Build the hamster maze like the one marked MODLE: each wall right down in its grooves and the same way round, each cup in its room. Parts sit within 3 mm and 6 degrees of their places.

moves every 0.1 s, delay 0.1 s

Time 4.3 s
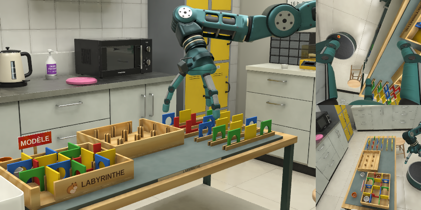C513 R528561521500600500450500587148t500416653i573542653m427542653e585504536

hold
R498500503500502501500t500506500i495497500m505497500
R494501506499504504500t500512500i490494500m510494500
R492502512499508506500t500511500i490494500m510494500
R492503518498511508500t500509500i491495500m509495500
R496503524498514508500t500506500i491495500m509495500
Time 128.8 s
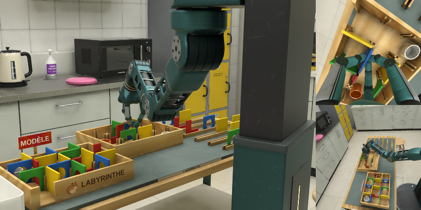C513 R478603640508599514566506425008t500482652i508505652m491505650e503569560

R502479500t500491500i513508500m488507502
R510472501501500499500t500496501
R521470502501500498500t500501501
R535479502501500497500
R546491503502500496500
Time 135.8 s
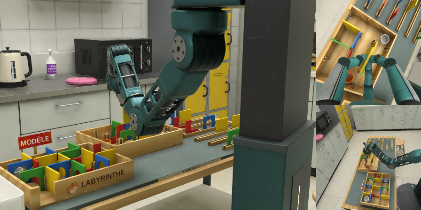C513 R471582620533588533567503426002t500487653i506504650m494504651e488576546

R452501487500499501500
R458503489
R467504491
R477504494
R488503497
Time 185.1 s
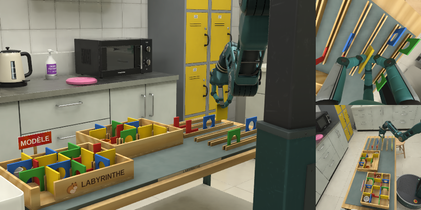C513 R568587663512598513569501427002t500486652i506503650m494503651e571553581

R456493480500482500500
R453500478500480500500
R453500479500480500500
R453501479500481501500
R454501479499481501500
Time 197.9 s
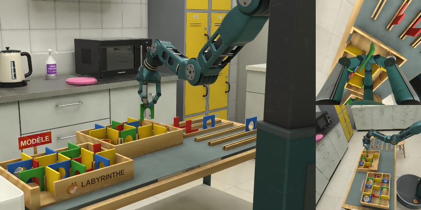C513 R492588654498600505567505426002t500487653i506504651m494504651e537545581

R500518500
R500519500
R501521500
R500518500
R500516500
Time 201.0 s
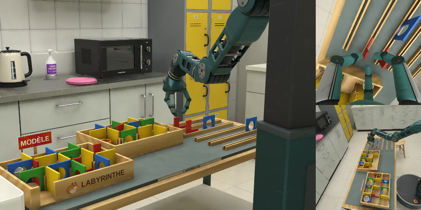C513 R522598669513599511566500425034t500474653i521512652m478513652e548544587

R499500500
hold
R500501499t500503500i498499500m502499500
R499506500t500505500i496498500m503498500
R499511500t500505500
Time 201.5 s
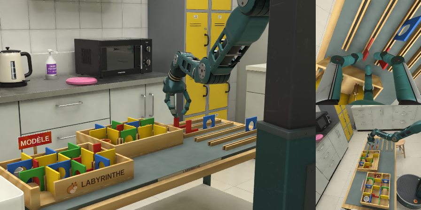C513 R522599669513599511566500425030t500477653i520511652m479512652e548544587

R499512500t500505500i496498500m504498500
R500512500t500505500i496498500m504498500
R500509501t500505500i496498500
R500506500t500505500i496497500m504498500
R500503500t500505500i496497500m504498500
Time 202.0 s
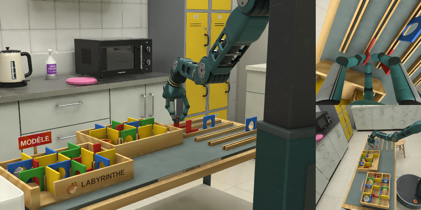C513 R522605670513599511566500425017t500485653i514508653m484509652e548543587

Rt500505500i496497500m504498500
Rt500506500i495497500m504498500
Rt500500499i500500499m504498500
Ri500500499m505497500
Rm505497500
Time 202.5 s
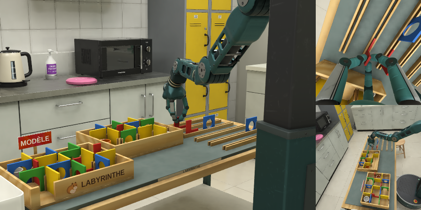C513 R522605669513599512566500425011t500487653i512507653m488507653e548544587

Rt500505498i496498498m503498498
Rt500512495i488493494m509494493
Rt500517492i482490489m516491488
R500498500t500518490i482490488m518489487
R500489500t500519490i486491490m515491490
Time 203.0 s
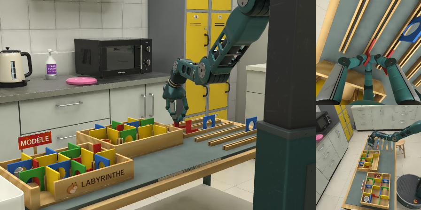C513 R522605669513599512566500425003t500487653i507504650m493504650e548544587

R500478500t500518491i487492492m513491491
R500466500i488492492m513491491
R499457499500499500500t500518490i488491491m513491491
R496457496500494500500i488491491m512491491
R493464492500489500500i488491491m512490491
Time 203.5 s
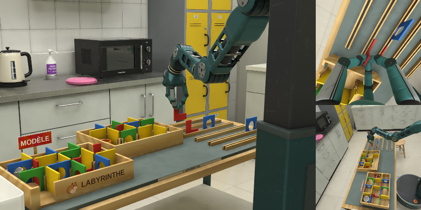C513 R521587669512598513569501428002t500487653i507504650m493504650e548543588

R491479488500484500500i489491492m512490492
R489493486500481500500i489490492m512490492
R488499486500481500500t500519490i489490492m511489492
R488500487500481500500t500518490i485491489m516491489
R489501486499481500500
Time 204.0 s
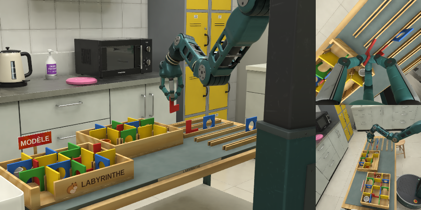C513 R516581663508598516587501451002t500487653i507504650m493504650e548545586

R489500486499480500500
R489499487500480501500
R488500486500481501500
R489501486500481501500
R489500486500481500500
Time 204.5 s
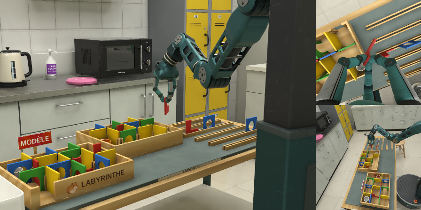C513 R510581655501598518599502485002t500487653i506504650m494504650e548547584

R489500487499481500500
R488500487499481500500
R489500487499481501500
R489500486500481501500
R489500486500481501500
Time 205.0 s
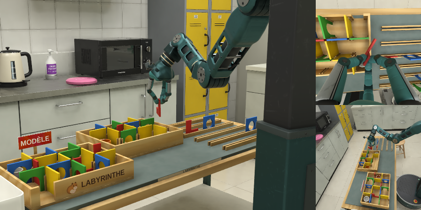C513 R503582647493598517597502524002t500487653i506504650m494504650e547547584

R488500487499481500500
R488500487499481500500
R489500487500481500500
R490501488499482500500
R491502489499484501500
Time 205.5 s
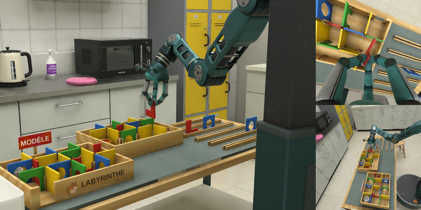C513 R497582640488598513583503556002t500487653i506504650m494504650e543545585

R493504491499488501500
R495505494500491500500
R497503497
hold
hold
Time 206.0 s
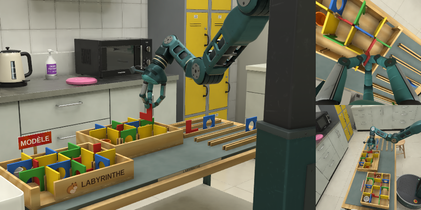C513 R494583637486598511574503567002t500487653i506504650m494504650e542544585

hold
R501505500499499501500
R502511500498499501500
R502515500
R500517500
R500518500
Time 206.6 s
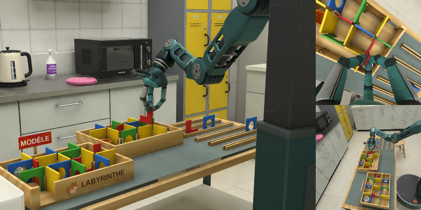C513 R495588637485598509573505568002t500487653i506504650m494504650e543544585

R500517500
R500518500
R500519500
R500518500
R500516500
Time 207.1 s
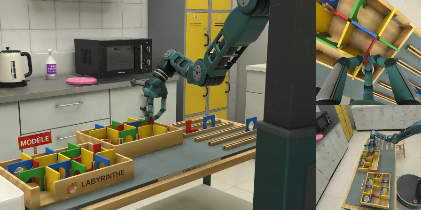C513 R495597637485598509573505568002t500487653i506504650m494504650e543545584

R500513500
R500509499
hold
R500502500
hold
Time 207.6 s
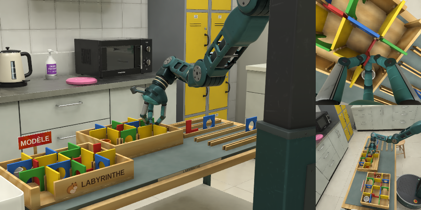C513 R495603637485598509573505568002t500487653i506504650m494504650e543546584

hold
Rt500514493i489493492m512493492
R500501500t500505498i496498498m504498498
Rt500499500i501500500m499500500
R500500500t500499500i501501500m499501500
Rt500499500i502501500m498501500
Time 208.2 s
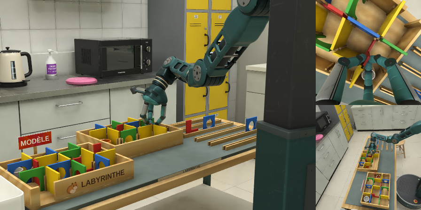C513 R495603637485598509573505568005t500485654i507504650m493504651e543545584

R500498500t500499499i502501500m498501500
R501489500t500495499i506503500m494504500
R502479500500501500500t500489499i512507501m488507501
R509471502500504500500t500491500i511506502m488507502
R518468504501508501500t500496500i508505502
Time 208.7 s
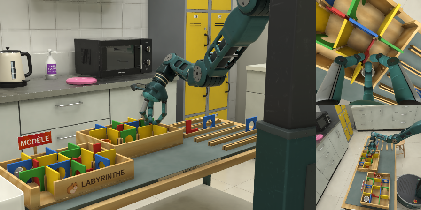C513 R495599637485598509574505567018t500479653i513508650m487508651e544546584

R530478508501513501500
R540492511501516500500
R544499512502518500500i501501500
R544500512502519500500
R543500512502519500500
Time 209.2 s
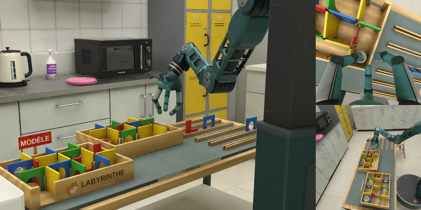C513 R514590642487598516589505545033t500475653i521512652m479512653e555553580

R543500512502519500500
R543501512502519500500
R543501511502519499500
R543500512502519499500
R543500512502519499500
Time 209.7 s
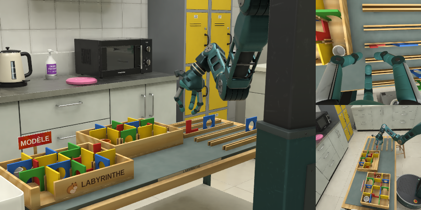C513 R538590649494597522599503511034t500475653i522512652m478512653e565557576

R542500512502518499500
R542500512502518499500
R543500512502519499500
R544501511502519498500
R543501511502519498500
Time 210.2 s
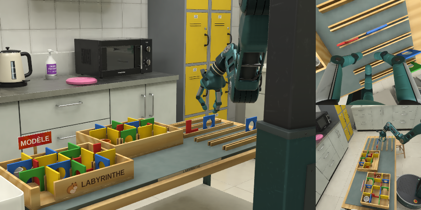C513 R559590655503597526598503479034t500475653i522513652m478512653e571558575

R542500512502519498500
R542499513502519498500
R543500512502518498500
R543500512501519498500
R542501512501519498500
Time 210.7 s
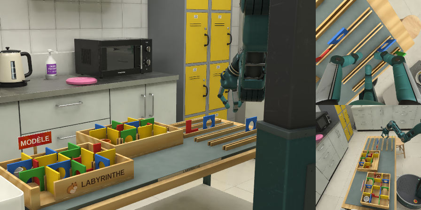C513 R582590662515596526585501447034t500475653i522513652m478512653e578556576

R538507511501516498500
R532514509501514498500
R520518506501509499500
R509518503501504499500
R502512501
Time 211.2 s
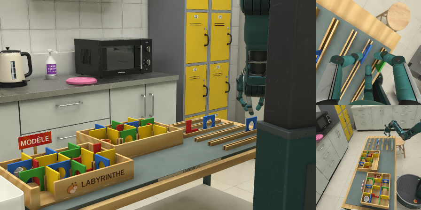C513 R601595667523595521567500426034t500475653i522513652m478512653e582553579

hold
hold
hold
R500506500t500503500i498499500m503499500
R500511501500501500500t500506500i496498500m504497500
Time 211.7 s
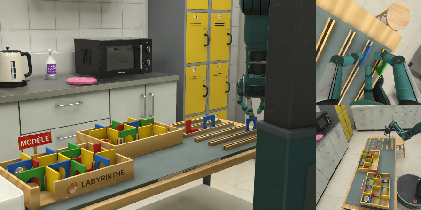C513 R601598667524595522566500425033t500475653i522512652m479512653e582554578

R499513500
R499511500t500506500i496498500m505497500
R499509500t500506500i496498500m505497500
R500506500t500506500i496498500m505497500
R500503500t500506500i496498500m505497500
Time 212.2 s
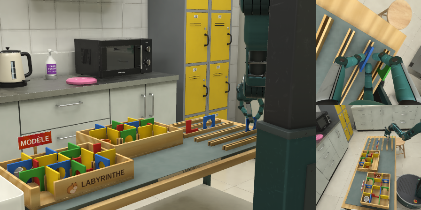C513 R601604667524595521566500425018t500484653i516509652m485509653e582554578

Rt500506500i496498500m505497500
Rt500501499i496498500m501499499
Rt500500499i496497500m500500499
Ri495497500
Ri495497500
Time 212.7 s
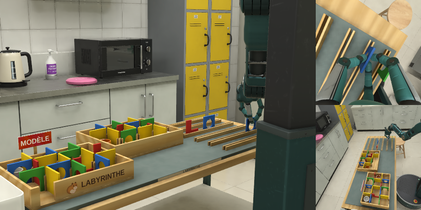C513 R601605667524595521566500425011t500486653i512507653m488507653e582554578

Rt500505498i495497497m505497498
Rt500512494i489493492m513493493
Rt500517491i483490487m519489488
R500499500t500518490i484490488
R500490500i486491490m513492491
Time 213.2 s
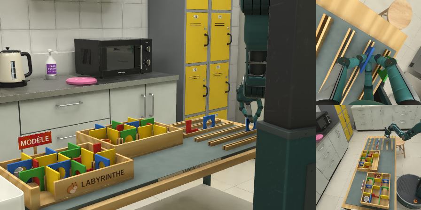C513 R601605667524595521566500425003t500487653i507504650m493504650e582554578

R500479499t500517491i487491491m512492492
R500468499i487491491m512492492
R499460499500499500500i488491491m511492492
R491457496500496500500i488491491m511492492
R480462490500492500500t500518490i488490491m511491492
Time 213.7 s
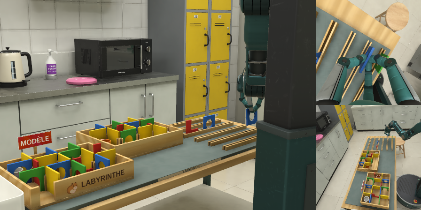C513 R601592667524594522566500425002t500487653i506504650m493504650e582553579

R467476484500487500500i489490491m511491492
R460491480500483500500i489490491m510491492
R456499478500482500500i489489491m510491492
R456500478499482501500i489489492m510490493
R456501479499482501500i490489492m510490493
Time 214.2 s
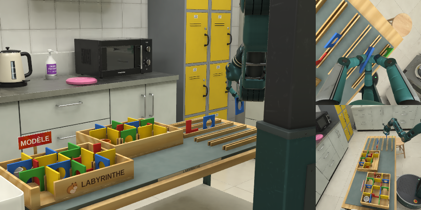C513 R581581657517594529584501446002t500487653i506504650m493504650e576558573

R457501479500482501500i490489492m509490493
R457501478500482501500i490488492m509489493
R457500479500482500500i490488492m509489493
R456499479500482500500i491488492m509489493
R456500478499482501500i491488492m509489493
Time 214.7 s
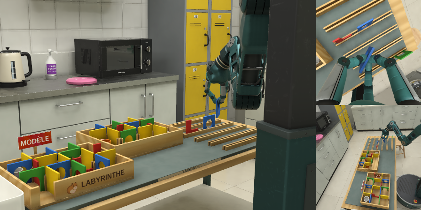C513 R558581646507594533597501477002t500487653i506504650m493504650e569563567

R457500479499482501500t500519489i491488492m508489492
R457500479499482501500i491487492m508489493
R457500479500482501500i492487492m508489493
R457500479500481501500i492487492m508489493
R456500479500481501500i492487492m507489493
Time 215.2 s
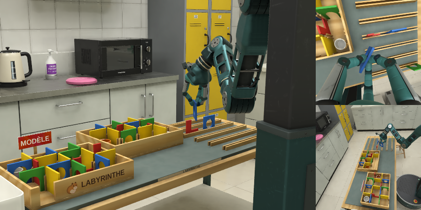C513 R534581634495594533599502511002t500487652i507504650m493504650e562564563

R456500479499482501500i492487493m507489494
R457500479499482501500i493487493m507489494
R457500480500482500500i493487493m507488494
R457500479500482500500i493487493m507488494
R457500479500482501500i493487493m506488494
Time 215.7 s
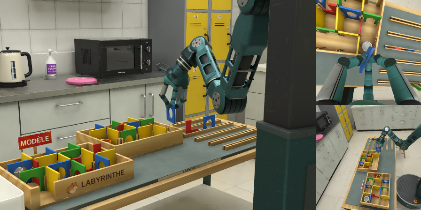C513 R510581623484594529590502544002t500487652i507504650m493504650e554563563

R460501481499483501500t500520489i494487493m506488494
R465502483499485501500t500520488i494486493m506488494
R473503487500489501500i494487493m506488494
R481504491500492500500i494487493m505488494
R490503495i494487493m505488494
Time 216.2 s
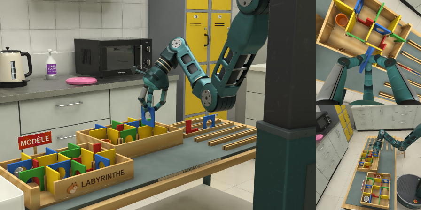C513 R492582614476594523576503565002t500487652i507504650m493504650e548562563

Ri494487493m505488494
R500500500500500501500i494487494m505487494
Ri494487494m505487494
Ri494487494m505487494
R501505500498500500500i494487494m504487495
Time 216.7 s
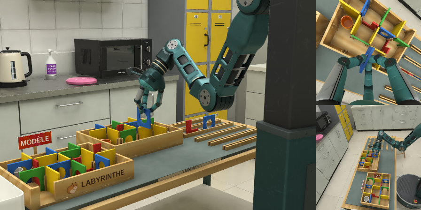C513 R490583613475594522574503568002t500487652i507504650m493504650e547561563

R500511500497501501500i494487494m504487495
R500515501i494487494m504487495
R500517500i494487494m504487495
R500518500499500500500i494487494m504487495
R500518500t500520488i494487494m504487495
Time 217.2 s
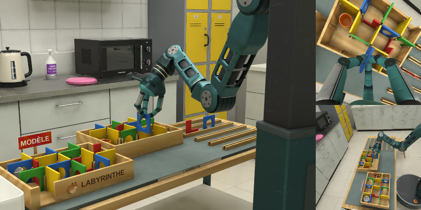C513 R490590613475595520574506567003t500487652i507504650m493504650e548563561

R500518500i494487494m504487495
R500519500i494487494m504487495
R500518500i494487494m504487495
R500516500i494487494m504487495
R500513500i494487494m504487495
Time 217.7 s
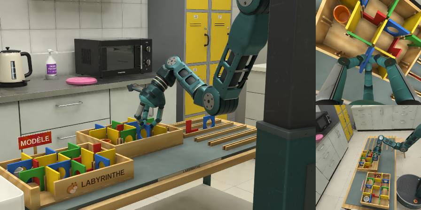C513 R490599613475595519574506567003t500487652i507504650m493504650e549564559

R500509499i494487494m504487495
R500505499i494487494m504487495
Ri494487494m504487495
R500500500i494487494m504487495
Ri494487494m504487495
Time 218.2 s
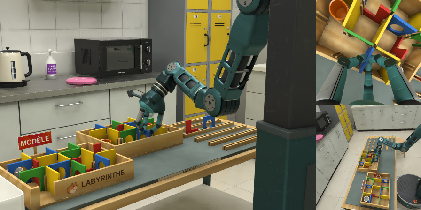C513 R490603613475595519574506567003t500487652i507504650m493504650e550564558

Rt500516491i495491495m504490496
R500500500t500506498i498497499m501497499
R500501500t500499500i501500500m499500500
Rt500499500i501501500m499501500
R500500500t500499499i502501500m498501500
Rt500499499i502501500m498501500
R500498500t500495499i507504500m494503500
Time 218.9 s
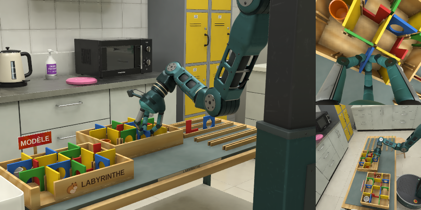C513 R490603613475595519574506567007t500484653i508505651m492505650e550564558

R500489500t500489499i512507501m487508501
R502479500500501500500t500491500m488507502
R510471503500504500500t500495501i508504502
R520469507500508499500i504502501m497502501
R534478512500512498500t500501500
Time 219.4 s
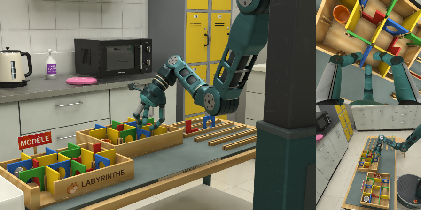C513 R491595613475595520576506565032t500474652i520511652m479512652e550564559

R545491515499516498500
R551499516498519499500
R551500516499519499500
R551500516499519498500
R550500516499519498500
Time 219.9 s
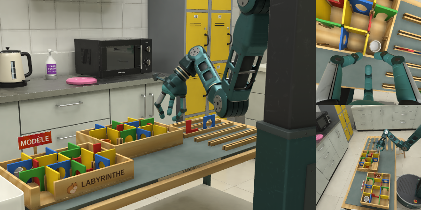C513 R517590622485596525593505537033t500475652i522512652m478512652e560566558

R550500517499519498500
R550500517498519498500
R550500517498519499500
R550500517499518499500
R551500517499518499500
